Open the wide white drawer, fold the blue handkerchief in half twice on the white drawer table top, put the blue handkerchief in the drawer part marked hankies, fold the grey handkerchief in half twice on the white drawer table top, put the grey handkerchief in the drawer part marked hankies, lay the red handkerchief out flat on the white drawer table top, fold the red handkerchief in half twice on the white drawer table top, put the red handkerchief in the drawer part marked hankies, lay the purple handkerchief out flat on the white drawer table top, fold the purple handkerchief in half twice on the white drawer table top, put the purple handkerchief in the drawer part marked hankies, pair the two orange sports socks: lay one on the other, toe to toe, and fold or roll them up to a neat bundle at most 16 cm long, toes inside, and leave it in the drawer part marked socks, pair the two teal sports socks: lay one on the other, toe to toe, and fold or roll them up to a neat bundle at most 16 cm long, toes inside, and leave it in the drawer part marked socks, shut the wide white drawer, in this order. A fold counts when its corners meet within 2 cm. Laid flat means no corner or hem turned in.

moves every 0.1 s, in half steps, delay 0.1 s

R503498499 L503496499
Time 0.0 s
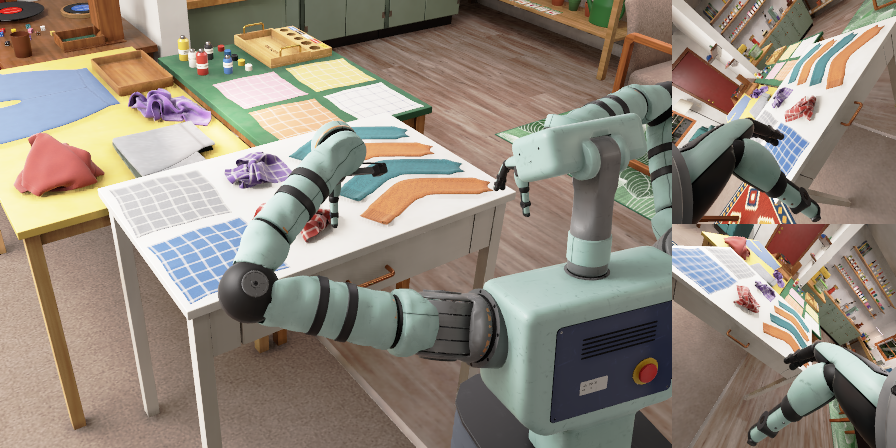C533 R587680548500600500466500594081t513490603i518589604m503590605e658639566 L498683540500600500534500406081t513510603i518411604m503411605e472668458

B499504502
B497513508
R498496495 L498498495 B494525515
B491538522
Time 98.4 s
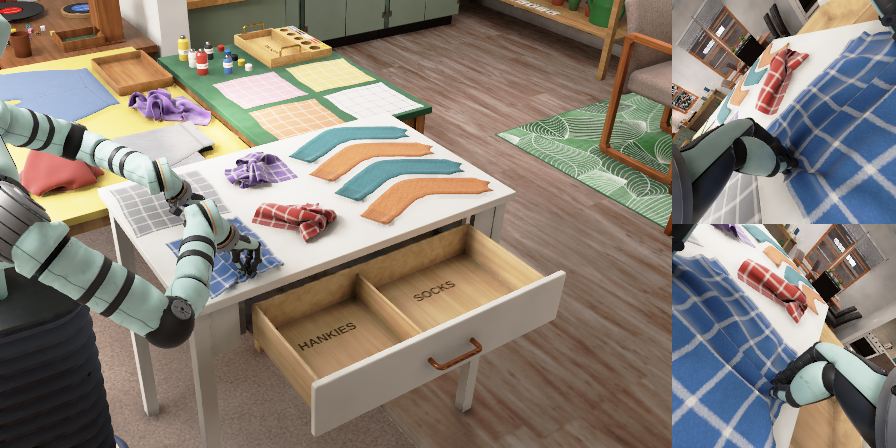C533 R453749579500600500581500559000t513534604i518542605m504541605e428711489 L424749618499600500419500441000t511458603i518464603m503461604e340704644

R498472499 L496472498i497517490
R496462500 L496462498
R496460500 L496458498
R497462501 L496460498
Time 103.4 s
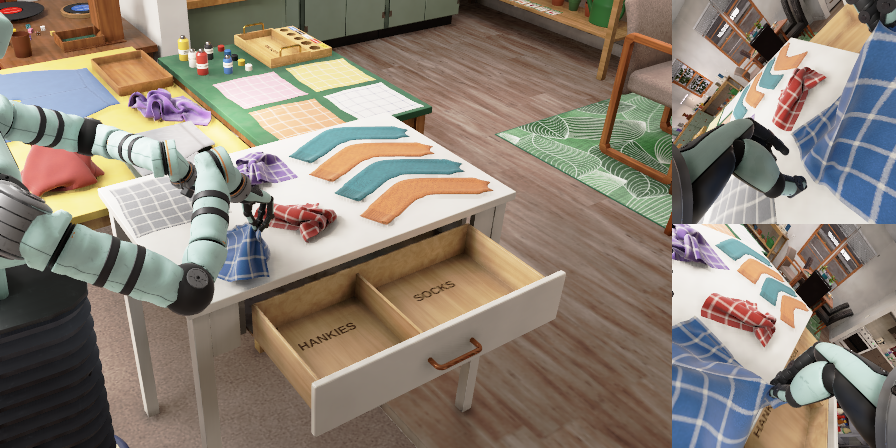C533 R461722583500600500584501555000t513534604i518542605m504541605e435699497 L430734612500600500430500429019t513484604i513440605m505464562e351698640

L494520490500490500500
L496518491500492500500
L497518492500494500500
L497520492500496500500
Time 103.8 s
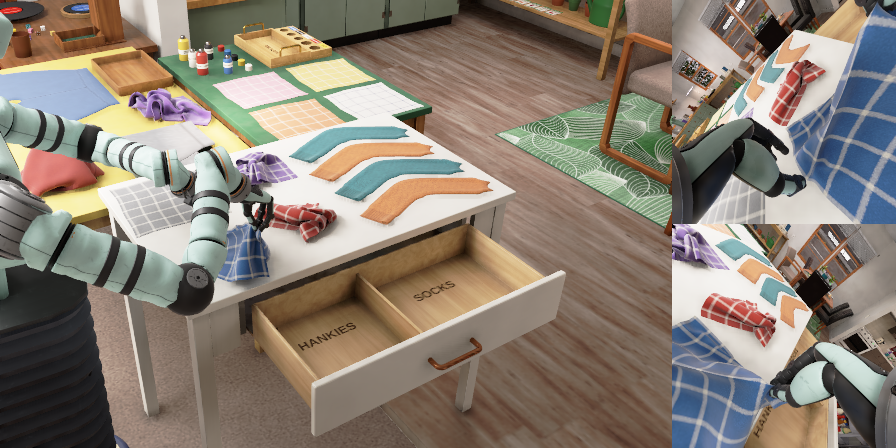C533 R461722583500600500584501555000t513534604i518542605m504541605e435699497 L430738611500600500434500425021t513484605i513438606m505464563e352701637

L496520494500496500500
L496520494
L496520494500498500500
L497518496500498500500
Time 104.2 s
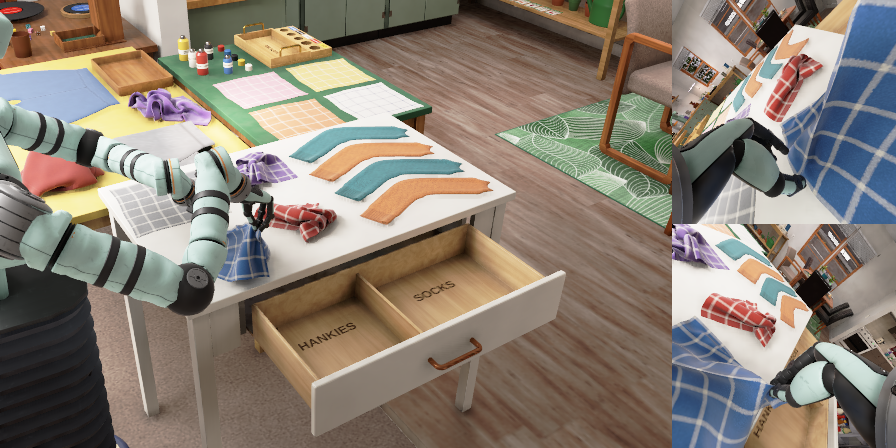C533 R461722583500600500584501555000t513534604i518542605m504541605e435699497 L430743610500600500436500423021t513484605i513438606m505464563e352703635

L496514498500498500500
L496508498500498500500
hold
hold
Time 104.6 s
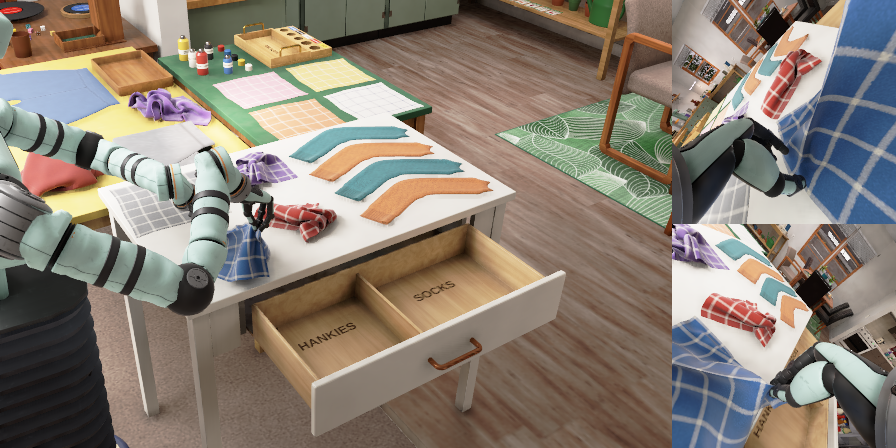C533 R461722583500600500584501555000t513534604i518542605m504541605e435699497 L430745610500600500437500422021t513484605i513438606m505464563e352705634

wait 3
L497506496
L498514495
L499516493
L501514494
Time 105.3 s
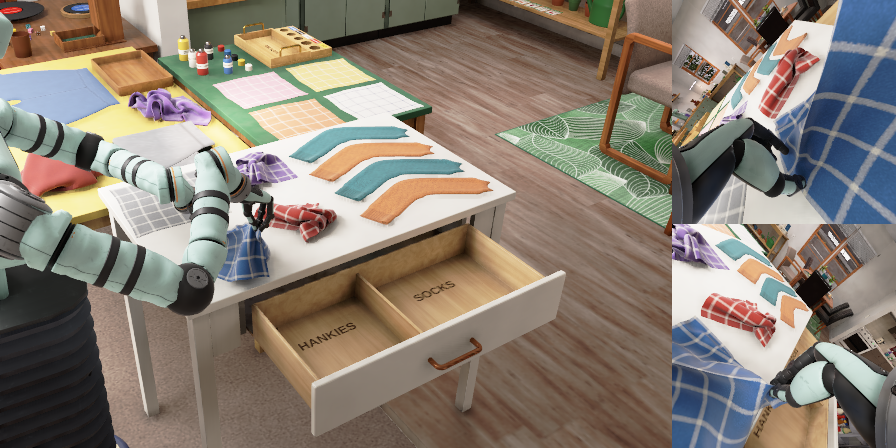C533 R461722583500600500584501555000t513534604i518542605m504541605e435699497 L431748609500600500437500422021t513484605i513438606m505464563e352705633

L497508496
hold
L495500497
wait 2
L496502498
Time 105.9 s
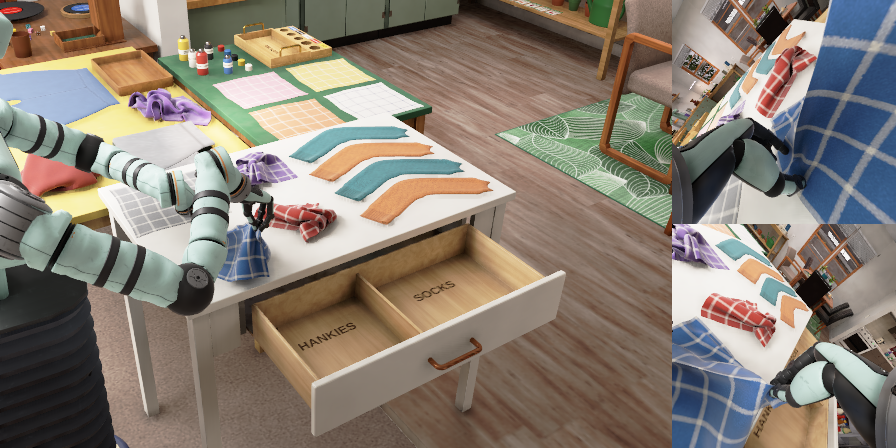C533 R461722583500600500584501555000t513534604i518542605m504541605e435699497 L431749609500600500437500422021t513484605i513438606m505464563e352706633

L496506498
L495506497
L495508497
hold
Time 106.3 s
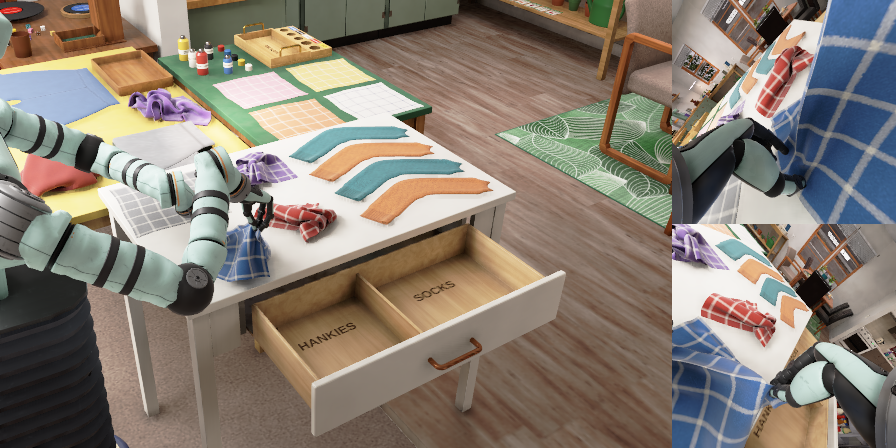C533 R461722583500600500584500555000t513534604i518542605m504541605e435699497 L431749609500600500437500422021t513484605i513438605m505464563e352706633

hold
hold
L495506497
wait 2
Lt500495500i500505500
hold
Lt500495500i500506500
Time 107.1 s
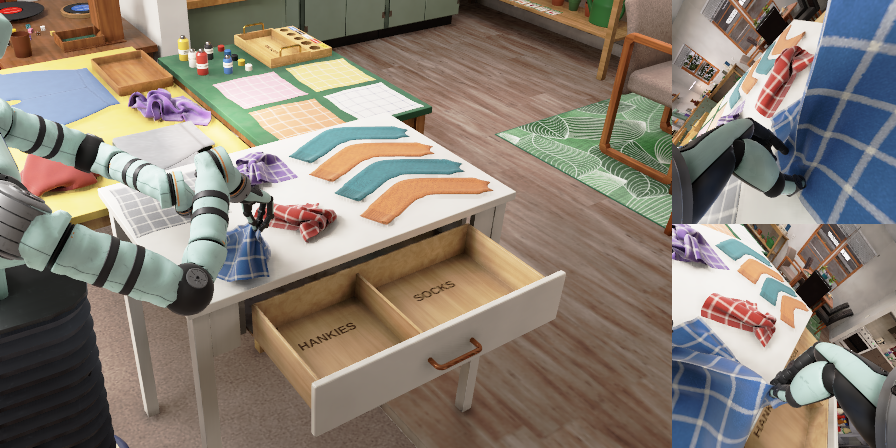C533 R461722583500600500584501555000t513534604i518542605m504541605e435699497 L431749609500600500437500422020t512484605i513438605m505464563e352706633

Lt500495500i500506500
Lt500495500i500506500
Lt500495500i500507500
Lt501495500i501507500
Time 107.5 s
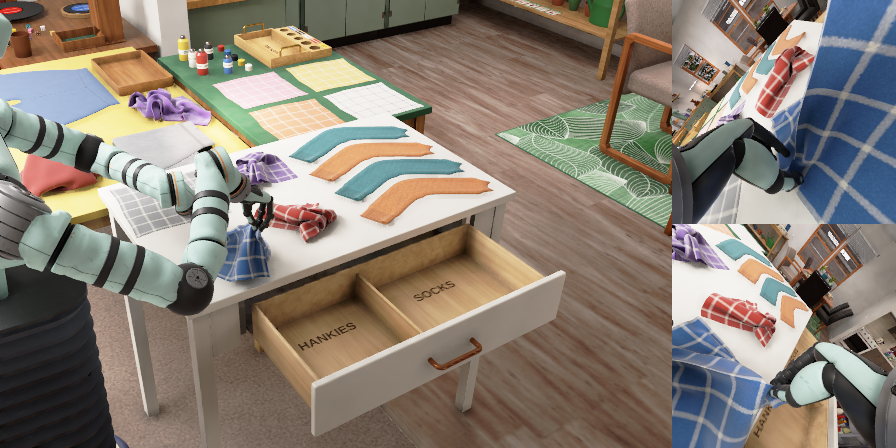C533 R461722583500600500584501555000t513534604i518542605m504541605e435699497 L431749609500600500437500422013t512478605i512443606m505464563e352706633

Lt500495500i501508500
Lt500495500i501509499
Lt500495500i501509499
Lt500495500i501509499
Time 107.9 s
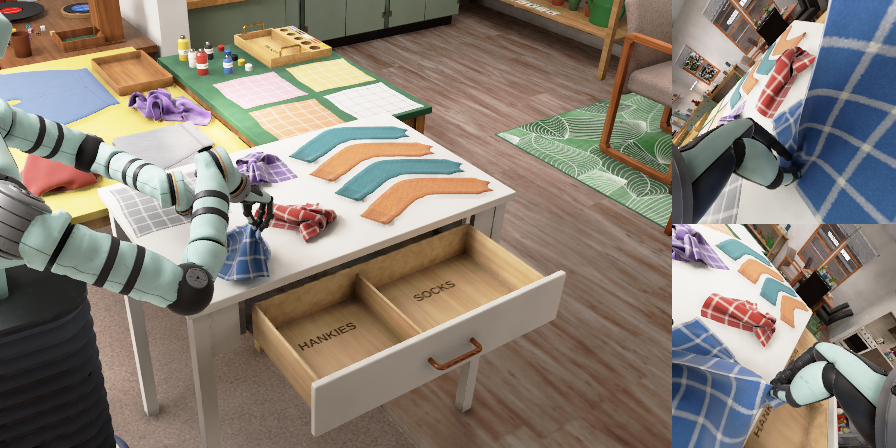C533 R461722583500600500584501555000t513534604i518542605m504541605e435699497 L431749609501600500437500422002t513472605i513451606m505464563e352706633

L495506497t500494500
Lt500494500i501506499
Lt500493499i501506498
Lt501493498i501506498m500500499
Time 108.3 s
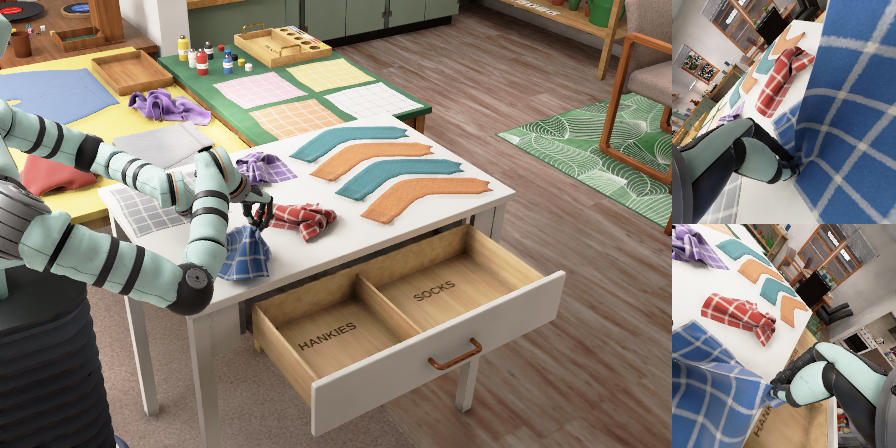C533 R461722583500600500584500555000t513534604i518542605m504541605e435699497 L431749608500600500437500422000t512469606i514456606m505464563e352706633

Lt501486495i502512495m500500498
Lt502481492i503518492m500500497
Lt502480492i503519492m500500497
Lm500500497
Lm500500497
L494508499
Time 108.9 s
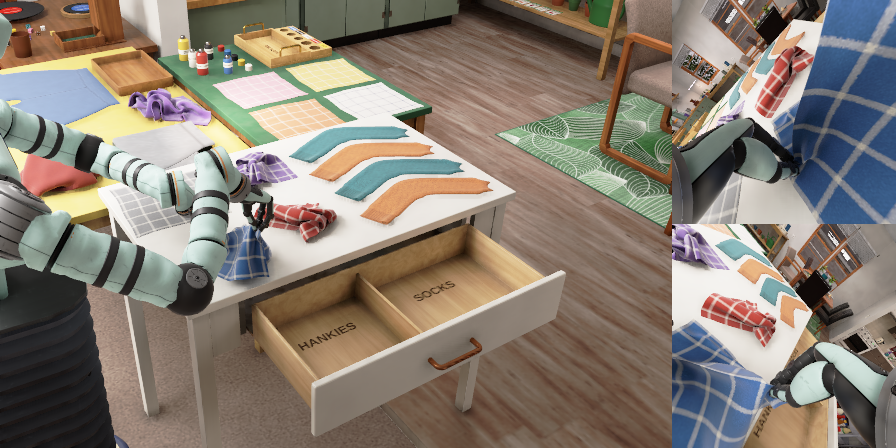C533 R461722583500600500584501555000t513534604i518542605m504541605e435699497 L431749609500600500437500422000t512468605i515458605m505463558e352706633

Li502518492m500500497
hold
L496506500m500500498
Lm500500498
L494508499
Lm500499498
L494506499
hold
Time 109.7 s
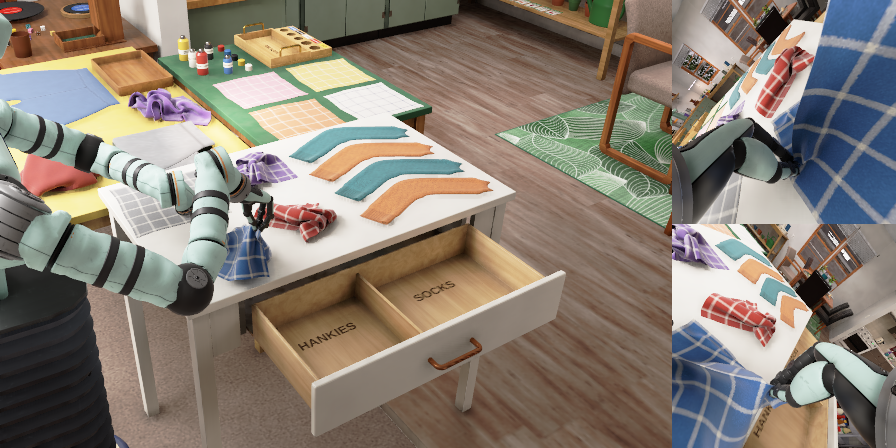C533 R461722583500600500584500555000t513534604i518542605m504541605e435699497 L431749609500600500437500422000t512468605i515458605m505463553e352706633

hold
L496492504500504500500
L496484509502508501500
L496478509502510501500
L494474508500510500500
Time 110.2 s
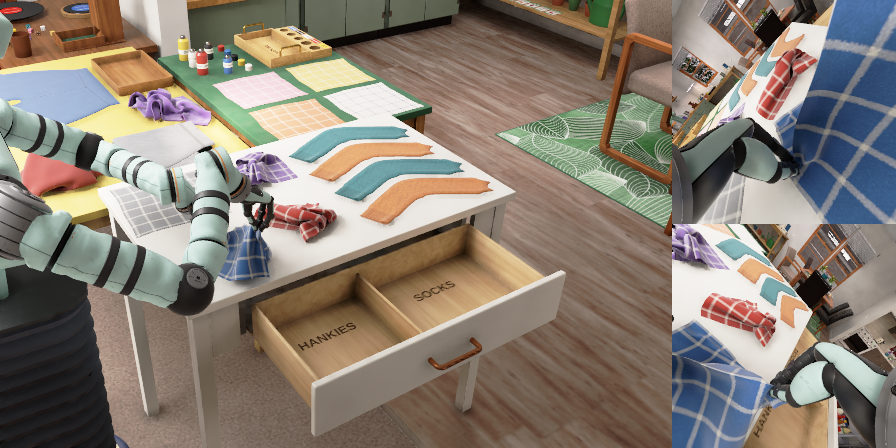C533 R461722583500600500584501555000t513534604i518542605m504541605e435699497 L431747610500600500434500425000t512468605i515458605m505462553e352704635

R495498497 L496472509500508500500
L496476507500508500500
L496486503
hold
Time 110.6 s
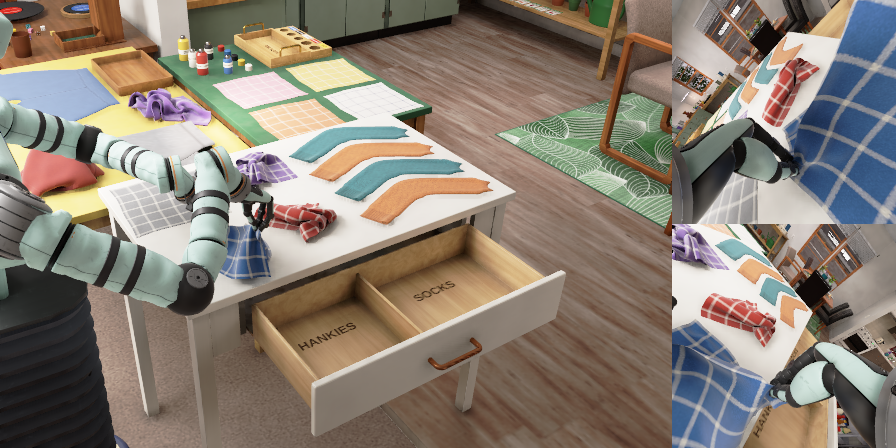C533 R461722583500600500584500555000t513534604i518542605m504541605e435699497 L431742612500600500430500429000t512468605i515458605m505462553e351702638

hold
L495500497
L495498497
L496494503500502500500
R496498500 L499488506500504500500
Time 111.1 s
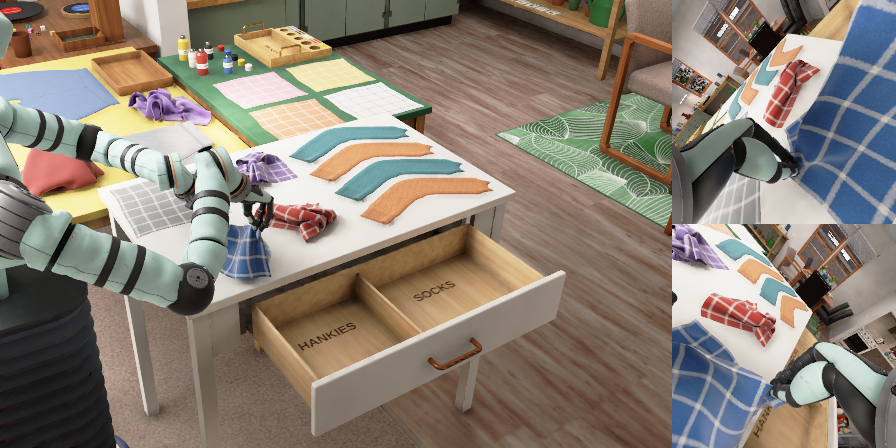C533 R461722583500600500584501555000t513534604i518542605m504541605e435699497 L431741612500600500429500429000t512468605i515458605m505462553e351701638

R497498501 L499480511500506500500
R498498499 L500474513500508500500
R498498499500502500500 L502472514500508500500
L502474514500506500500
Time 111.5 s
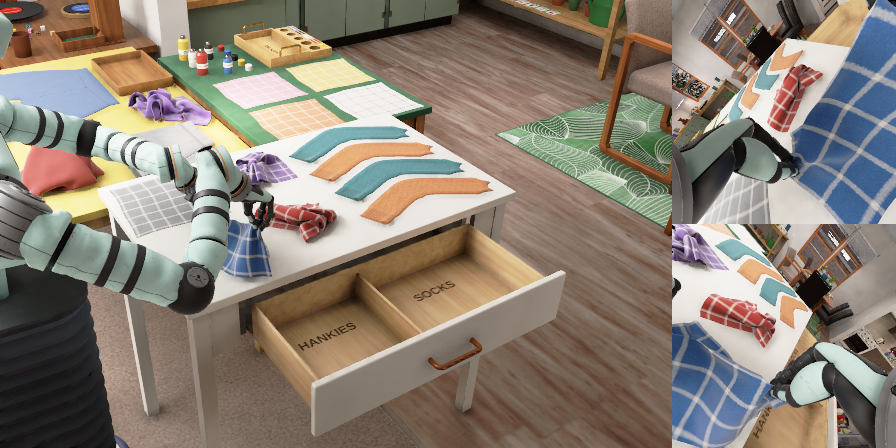C533 R461722584500600500584501555000t513534604i518542605m504541605e435699497 L432737615500600500426500433000t512468605i515458605m505462553e350699641

R496498498 L501474516500506500500
R498498499 L502472514500508500500
R498498499 L502472514500508500500
R496498500 L502472514500508500500e509474509
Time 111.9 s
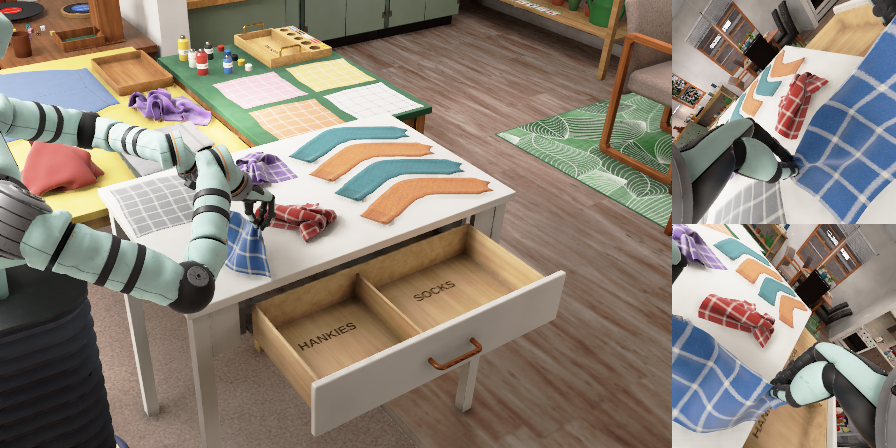C533 R462721584500600500584501554000t513534604i518542605m504541605e435699498 L433731619500600500422500437000t512468605i515458605m505462553e350695644

R496496500 L500472513500508500500
R498496499 L501472516500508500500
L502474514500508500500
R498498499 L502474514500506500500
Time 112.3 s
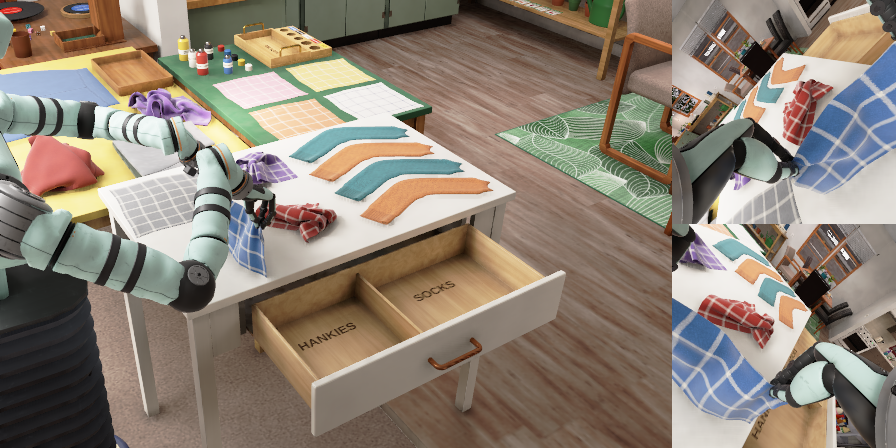C533 R462721584500600500584501554000t513534604i518542605m504541605e435698498 L435725623500600500419500442000t512468605i515458605m505462553e349690647

L500480509500506500500
L499486506
L496492503
hold
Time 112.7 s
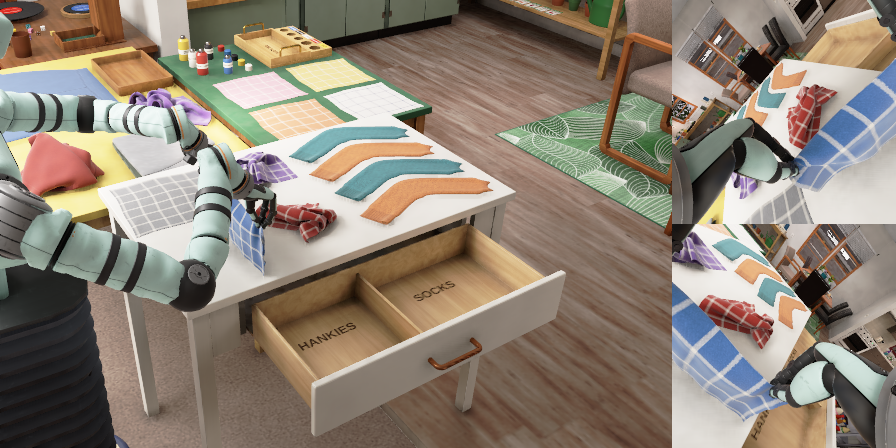C533 R462721584500600500584501554000t513534604i518542605m504541605e435698498 L436721626500600500416500446000t512468605i515458605m505462553e349688649

hold
hold
hold
hold
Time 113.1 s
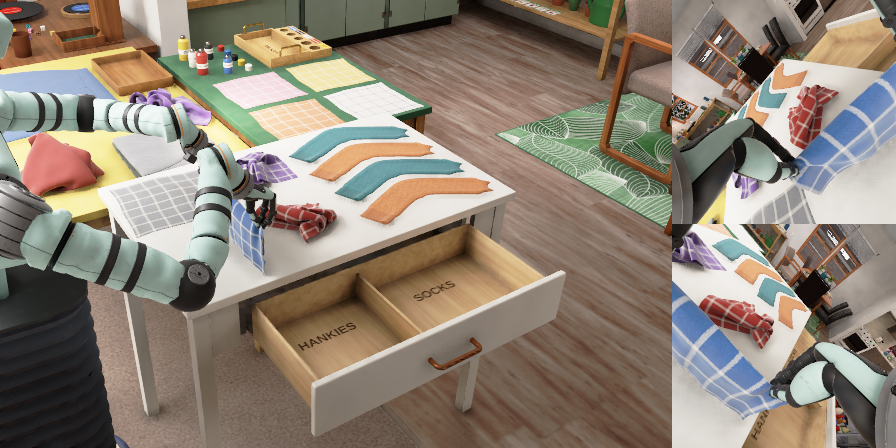C533 R462721584500600500584501554000t513534604i518542605m504541605e435698498 L435720626500600500416500445000t512468605i515458605m505462553e349687649

hold
hold
hold
hold
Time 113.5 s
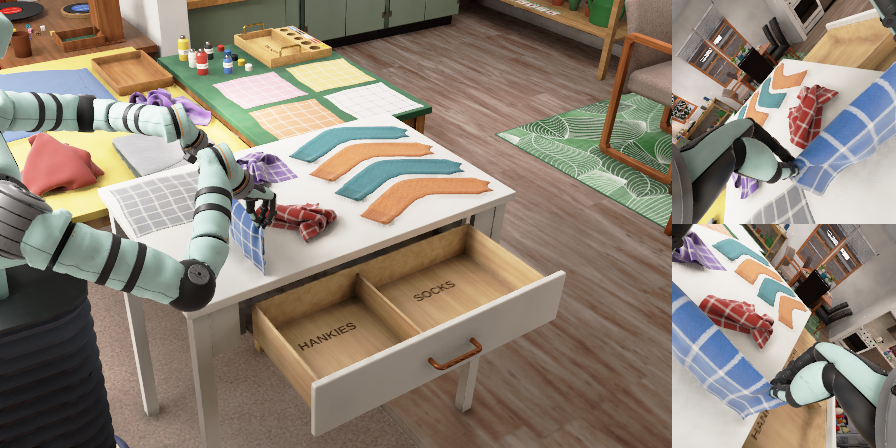C533 R462721584500600500584501554000t513534604i518542605m504541605e435698498 L435720626500600500416500445000t512468605i515458605m505462553e349687649

hold
R493504496504500496500 L492506494502502496500
R487510494506500492500 L487512494504502493500
R483516489507500490500 L484516492507500490500
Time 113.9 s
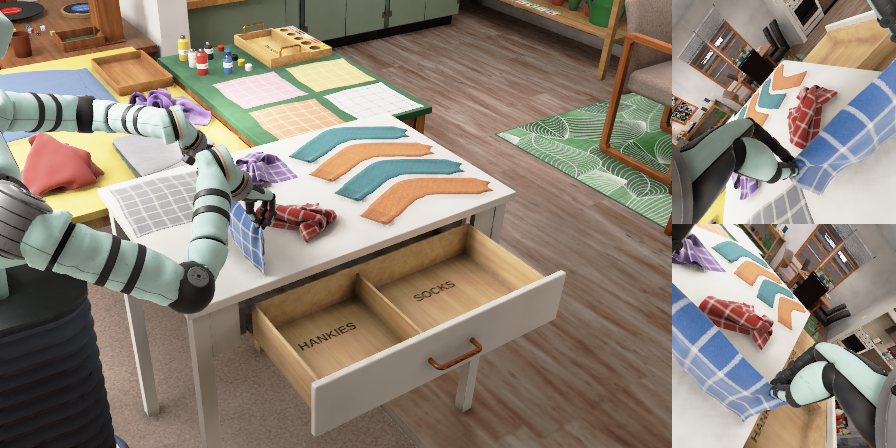C533 R462722584503600502584497554000t513534604i518542605m504541605e435700497 L435722625503600502416503446000t512468605i515458605m505462553e347689649

R480520490508500488500 L481520488508500488500
R479522489509500487500 L477522488506500487500
R477520488509500487500 L477522488509500487500
R475520488510500485500 L475520488509500487500
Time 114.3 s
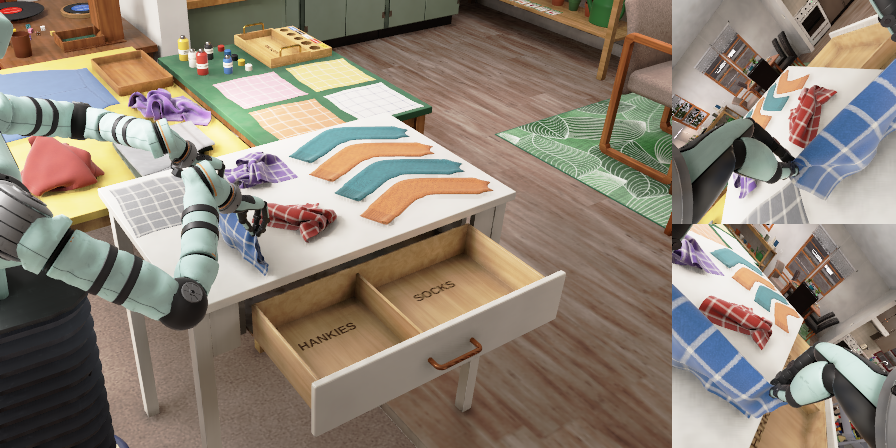C533 R459725582511599508583486554000t513534604i518541605m504541605e433704493 L431725624511599507416513447000t512468605i515458605m505462553e343693650

R476520486510500485500 L476520486510500485500
R476520486510500485500 L476520486510500485500
R475520488510500485500 L475520483510500485500
R476520486510500485500 L474520485510500485500
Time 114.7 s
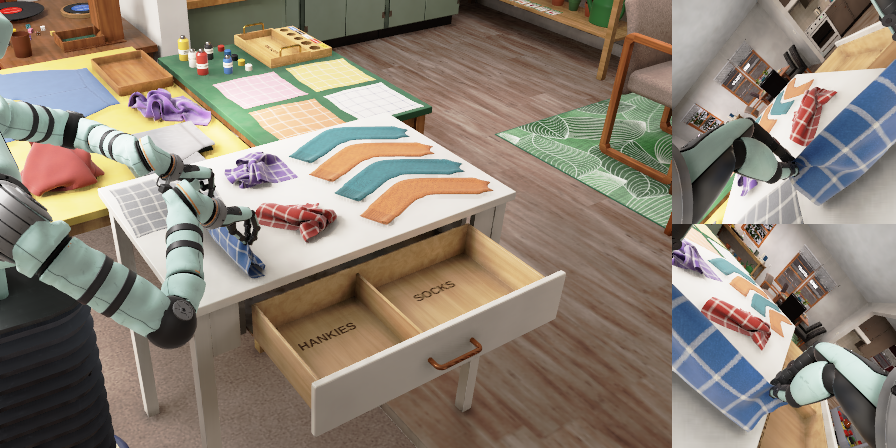C533 R454729580522596516581473552000t513534604i518541605m504540605e428709487 L427730622522596514419526448000t512468605i515458605m505462553e338699649

R474520485508500484500 L476520486510500485500
R475520488507500486500 L476520486509500487500e493510496
R475520488508500488500 L477520484508500488500
R478520487507500490500 L478520487507500490500
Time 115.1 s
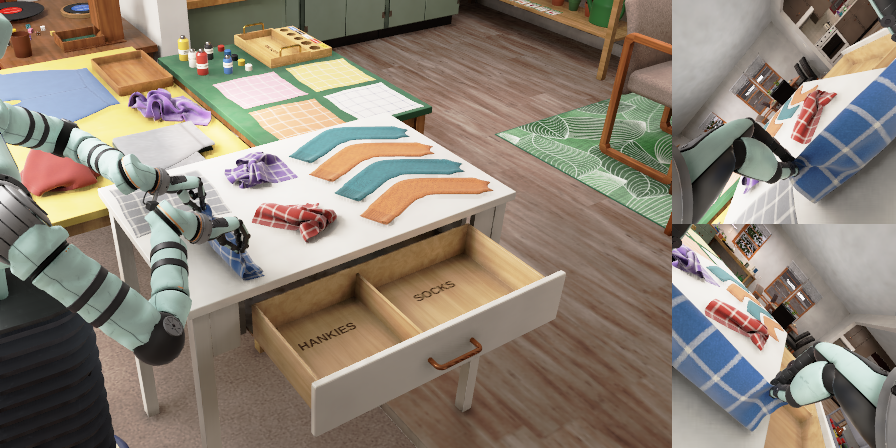C533 R450733577533592522577461550000t513534604i518541605m504540605e424714482 L423734619533592521422539450000t512468605i515458605m505462553e333704648

R478522487507500490500e496502491 L479520485507500490500
R478522487507500490500 L479522485507500490500
R478520487505500489500 L478522487507500490500
R478522487505500489500 L476520486505500489500
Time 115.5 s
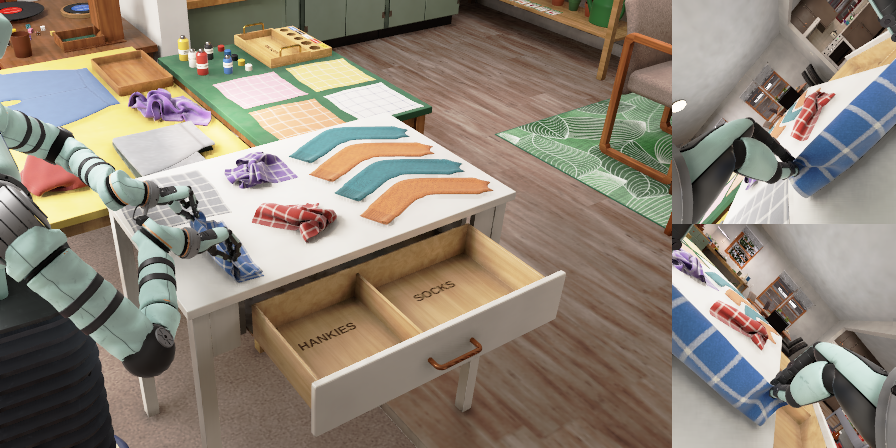C533 R446737575540588526574452547000t513533604i518541605m504540605e420717477 L419738616540588525426547453000t512468605i515458605m505462553e329708646

R478522487507500490500 L476520486505500489500
R478520487507500490500 L478520487507500490500
R478520487505500489500 L478522487507500490500
R478522487504500491500 L479522485506500492500e503504495
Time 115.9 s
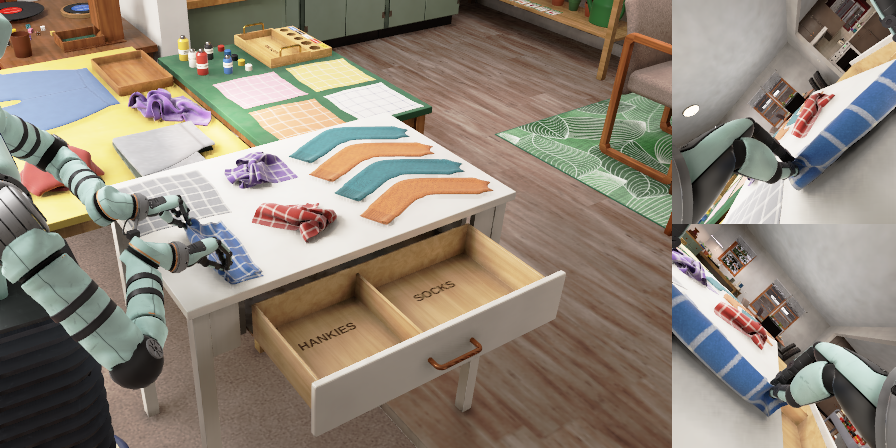C533 R442742572546583530570445545000t513533605i518541605m504540605e416720473 L414742614546584530430555455000t512468605i515458605m505462553e324712644

R478522487505500494500 L479520485504500493500
R479520488504500496500 L479518488503500495500
R480520486503500495500e501500503 L479520488504500496500
R483516489503500495500 L483516489
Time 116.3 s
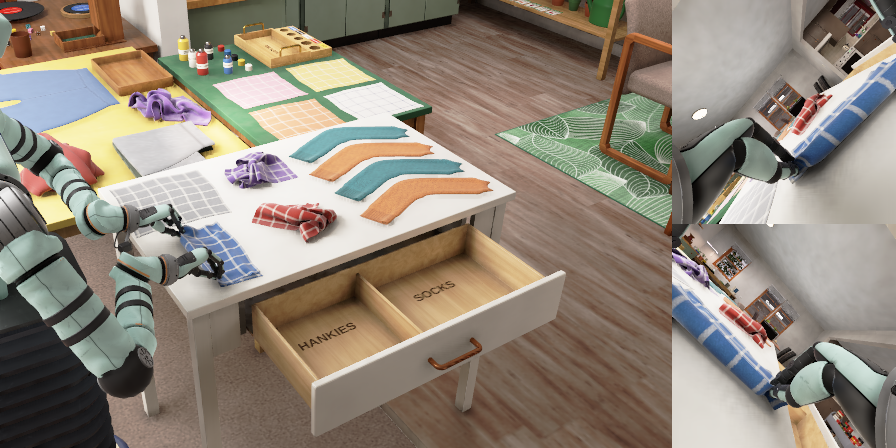C533 R437746569551580533567439543000t513533605i518541605m504540605e412722470 L410746611551580533433560457000t512468605i515458605m505462553e321716642

R488510492 L488510492502500496500
R491506496 L492506494
hold
hold
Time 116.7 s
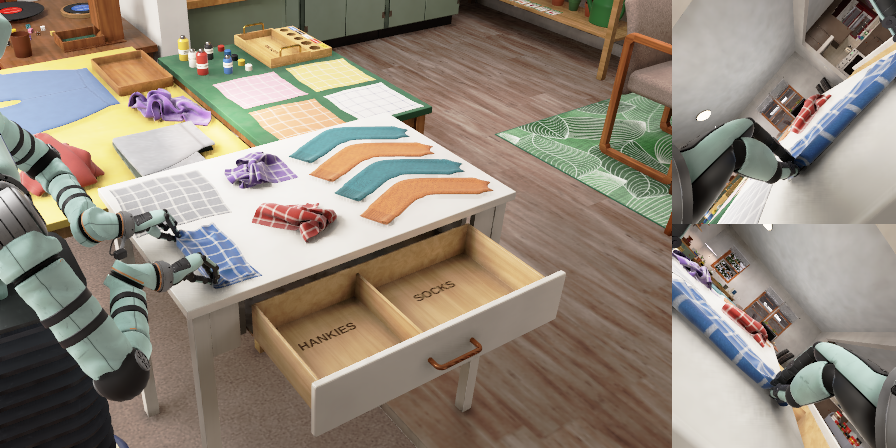C533 R435748569552579534566438542000t513533605i518541605m504540605e411723469 L408748610552579533434562458000t512468605i515458605m505462553e320717641

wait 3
R498502499
hold
hold
R498500499
hold
Rt504531483
R497500496t503522489i498486493m500496497 L498500499t502487495i501510496m500500502
R497498496t501504497i500504500m499508500 L498498499t501500498i499495500m500500505
R497498496499500497500t500490500i500514500m499514501 L496496498t501508499i498486500m500502507
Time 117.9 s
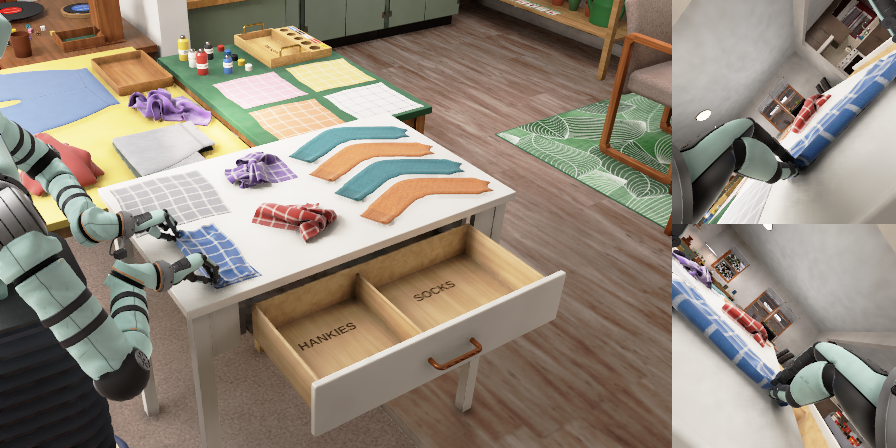C533 R436748569552579534566438542000t513533605i518541605m504540605e411723469 L408748610552579533434562457000t512469605i515458605m505462553e320717641

R496498496t500488500i499516500m499513500 Lt501510500i498483501m500501507
R495496497t500487501i499514499m499511500 L497498496t501509500i499487500m500501504
R495496497t500494500i500506500m500505500 L497498496t500504500i499495500m500500502
R495498497i500501500 L496498496m500500501
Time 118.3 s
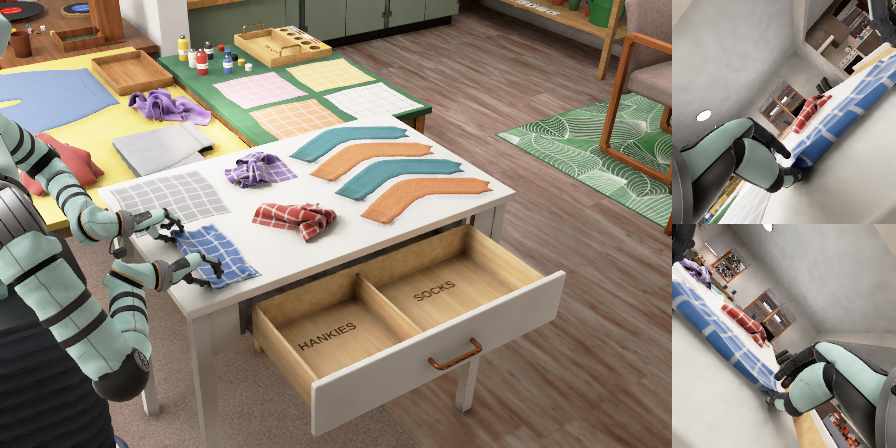C533 R435747568552578533566438542019t513523604i517556605m503555605e411723468 L408747610552579533434562457011t513477605i513443606m505464561e320717641

R495498497 L495498497i500501500
R495498497i500499500 L495496497
R495498497 L495496497
R495498497t500501500 L496498496
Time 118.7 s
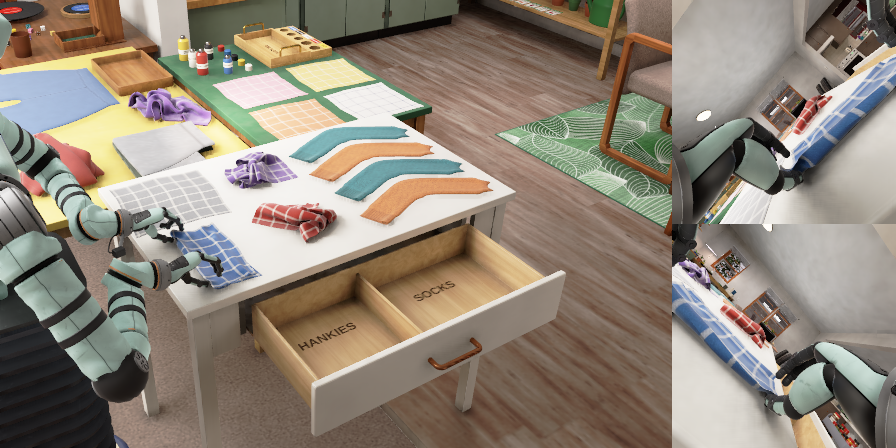C533 R435746568552578533566438542023t513521604i518557605m504557605e410723468 L408746610552579533434561457012t513478604i513443605m505464562e319717641

R495498497 L496498496
hold
L496500498
hold
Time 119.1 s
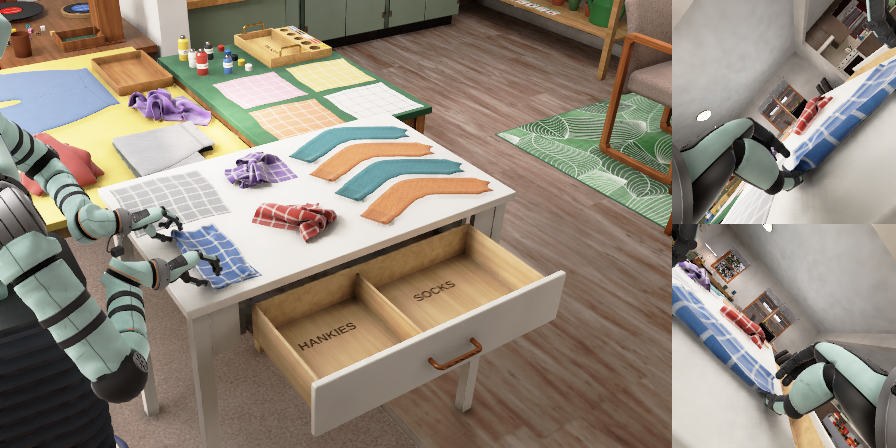C533 R434745567552578533566438542022t513522604i518557605m504557605e410723468 L407745609552579533434562457012t513478604i513443605m505464562e319717641

hold
R489498495499498502500 L490500493499498502500
R480496490498498504500 L482498487
R474494485498500504500 L476494481498500504500e506498501
R472490484496500504500 L473490482497500505500
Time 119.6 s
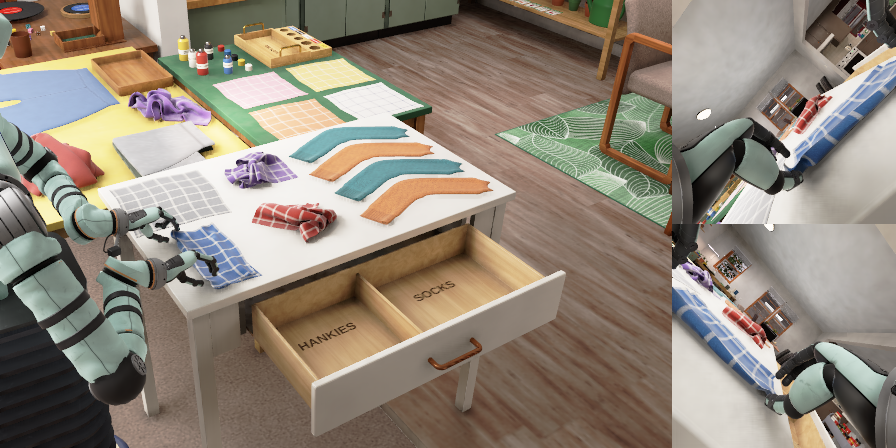C533 R432745566551580533567439543022t513522604i518557605m504557605e410723467 L405745608551580533433560456012t513478604i513443605m505464562e318718640

R478488487495498506500 L479488488496502507500
R488486487494496508500e521488504 L486486493496504509500
R498482490488492514500e534476504 L493482501492508516500
R506480492483488521500e543468504 L496480507488512523500
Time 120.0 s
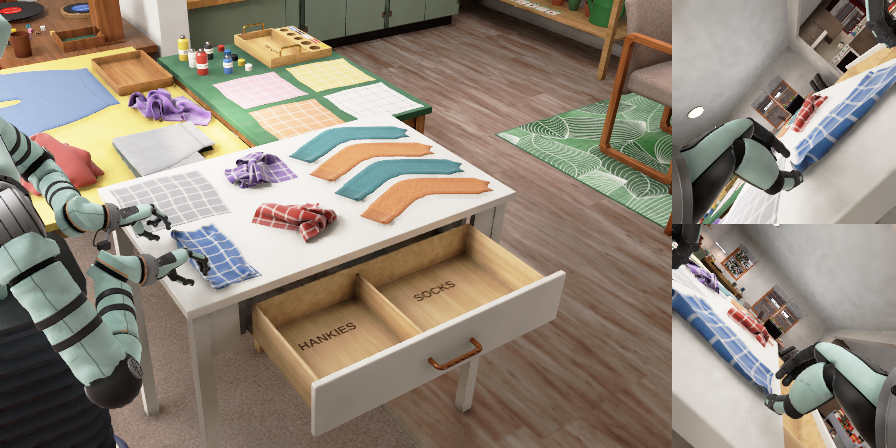C533 R428742563545584530569446548022t513522604i518557605m504557605e409723465 L401742605546584529428554456012t513478604i513443605m505464562e316719640

R507476490482486522500e547462504 L495474511488514525500
R507472490482486522500 L493472514488514525500
R512466490482484522500 L493468519488514525500
R514466489482486522500 L492466521488514525500
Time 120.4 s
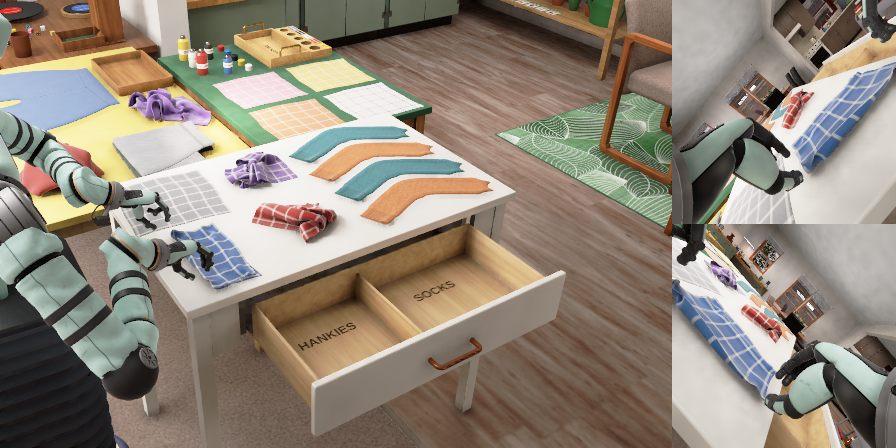C533 R431735561525595521571467563022t513522604i518557605m504557605e419714463 L400735609529595515414533461012t513478604i513443605m505464562e317708650

R511472492485488517500 L491472518490512520500
R507480495490492511500 L494480513493508514500
R502490496495496506500 L496488504
hold
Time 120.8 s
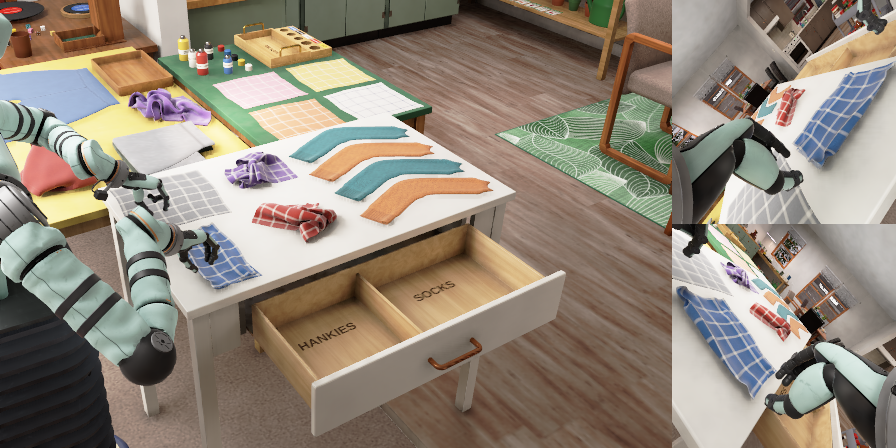C533 R433730560515598515569479569022t513522604i518557605m504557605e424708464 L399731612520598508409521465012t513478604i513443605m505464562e317700655

L496500498500500500500
hold
hold
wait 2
Rt500499501i500501501m500499500
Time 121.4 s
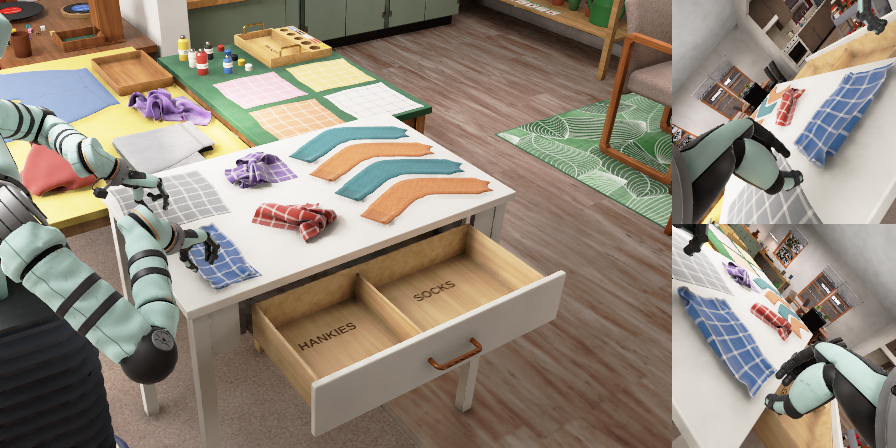C533 R433730559514598515569479570022t513522604i518557605m504557605e425707464 L399730612519598508409521465012t513478604i513443605m505464562e317700655

Rt499492502i499509502m500494497
Rt500481502i498521502m501482481
Rt500473500i496526499m501481467
Rt500475497i496522496m502489465
Rm501497477
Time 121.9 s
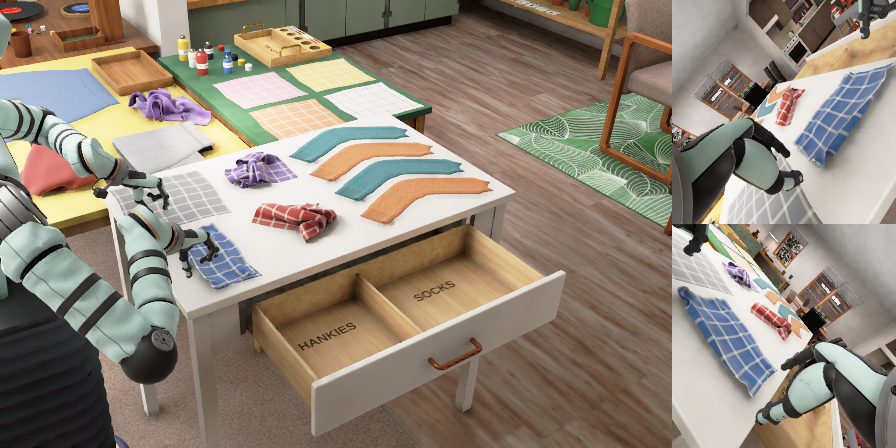C533 R433730559514598515569479570051t513497605i514584606m505537574e425707464 L399730612519598508409521465012t513478604i513443605m505464562e317700655

Rt500493498
Rm500500496
Rm500500498
Rt500502501i500499500
R501500503499502502500t500510501i500494500
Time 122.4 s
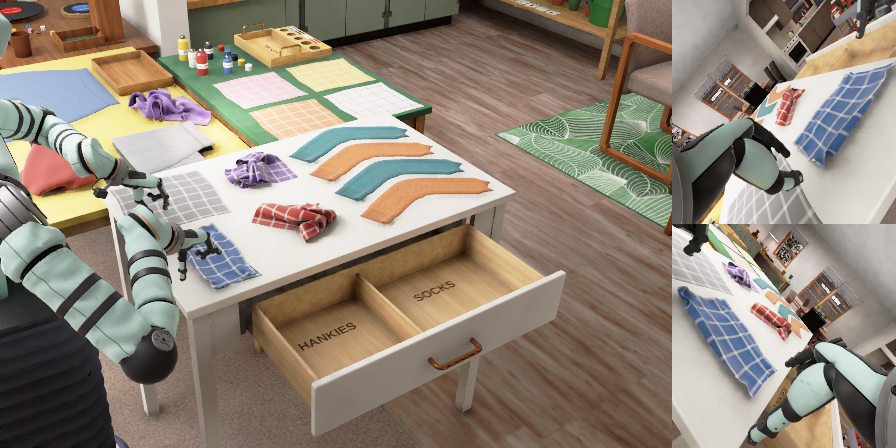C533 R433730559514598515569479570059t513490603i513586605m505537563e425707464 L399730612519598508409521465012t513478604i513443605m505464562e317700655

R509500509498504504500t500512501i500489500
R517502515496506504500t500511501i500491500
R521504521495510506500t500508499i500490499
R522506522494512508500t500505499i500489500
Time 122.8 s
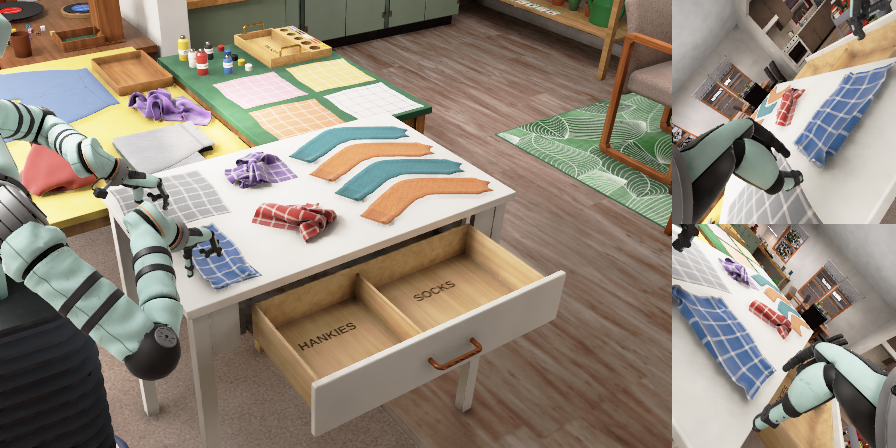C533 R436731562512599512572483567040t513503606i513574606m505537562e427707469 L399730612519598508409521465012t513478604i513443605m505464562e317700655

R522506522494510508500t500508499i500489500
R523506521493510505500t500510500i500488500
R521510520493510505500t500510500i500493500
R521510520494510508500t500510500i500495500
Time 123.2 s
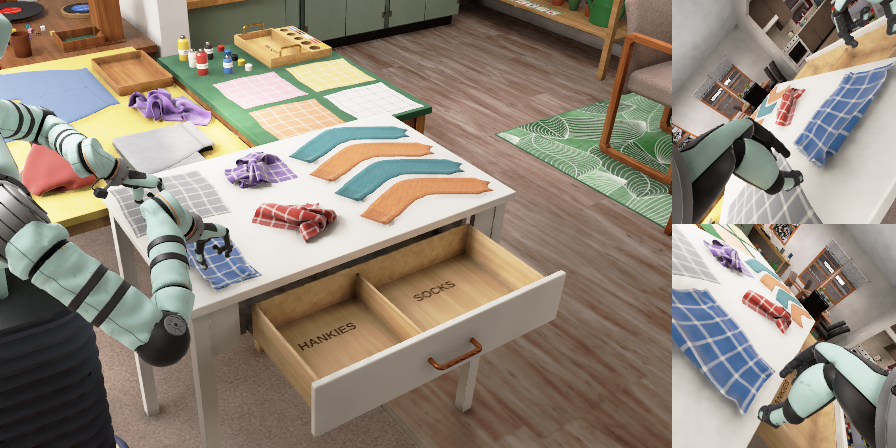C533 R441732566508600506578490562027t513510605i513562605m505537562e428707475 L399730612519598508409521465012t513478604i513443605m505464562e317700655

R521510517494512508500t500510500i500496500
R519512516495510506500t500501499i500495499
R519514516496508504500t501506498i501489497m500500498e511490537
R517516515498506504500t500501500i499500500m500500501
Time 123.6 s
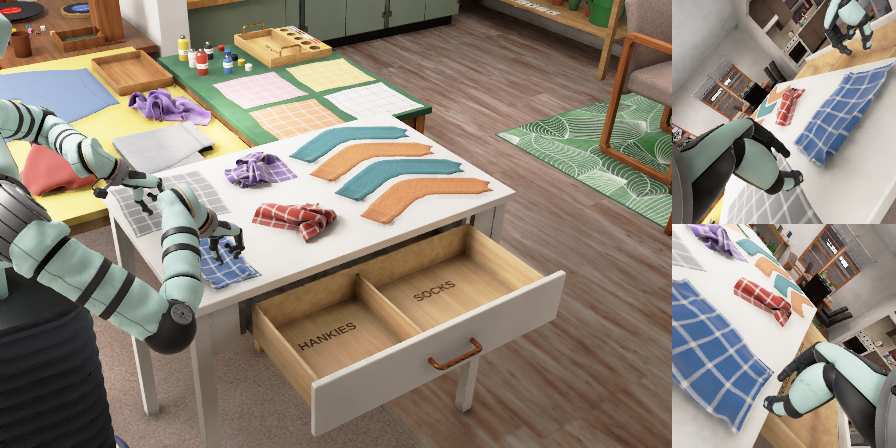C533 R446735571502600501583498556013t513520605i513556605m505537562e430707482 L399730612519598508409521465012t513478604i513443605m505464562e317700655

R516518513t500506499i500497499m500500499
R516522513500500500500t499499501i499505502m500500501
R514526512t500501500i500499500
R512522508t501506499i501494499m500500499
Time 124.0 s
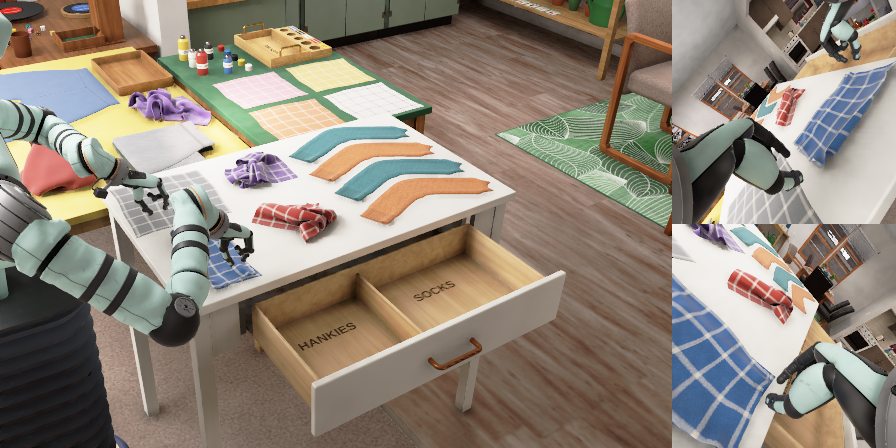C533 R450739574500600500584500554008t513524604i513552604m505537562e430707486 L399730612519598508409521465012t513478604i513443605m505464562e317700655

R506518505t500501500i500502500m500500501
R501510503t500499501
R498504499m500500501
hold
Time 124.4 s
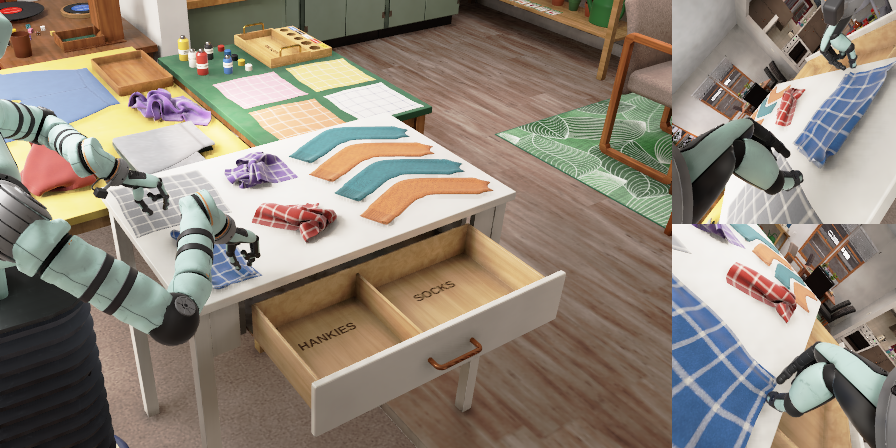C533 R453743576500600500584500554008t513525604i513553605m505537563e430708487 L399730612519598508409521465012t513478604i513443605m505464562e317700655

hold
hold
R495496502500492500500t500497500i500503500 L504502493501506503500t500504500i500497500
R492494507500484500500t500492499i500508500 L510502489500514504500t500507500i500493500
R492490512500476500500t500492500 L516500486499522506500
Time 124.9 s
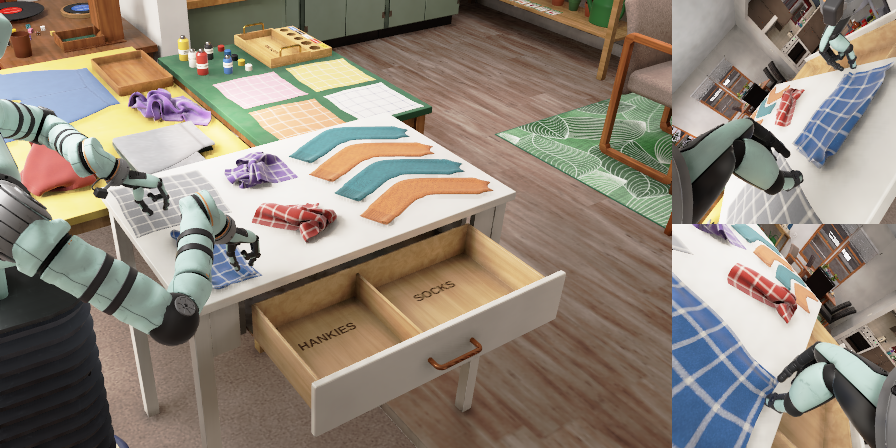C533 R453743576500600500583500556011t513523605i513556605m505537563e430707487 L399730612519598508408520466013t512479604i513443605m505464562e318699656

R490488515500470500500 L519502485500526509500e530464512
R489488517500466500500t500498500 L520502483500528509500
R489490517500466500500 L520502483498528508500
R488490514500466500500 L518504482497528510500
